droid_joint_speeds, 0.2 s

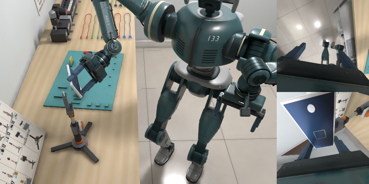R joints -27 137 13 132 12 -56 55, 530 -298 347, 96 -12 -26, -22 30 -93, 70. L joints 129 57 -107 112 -65 98 -127, 386 253 354, 0 0 -100, 0 -100 0, 110. Torso joints 374. Base. Camera 1003 269 1025, -59 -37 -71, -53 85 0

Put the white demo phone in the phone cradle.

[-1.28, 0.33, 0.85, -0.40, -0.44, -1.29, -0.51, 0.45, 0.00, 0.00, 0.00, 0.02, 0.00, -0.01, 0.02, 0.00, 0.005, 0.000, 0.000, 0.00]
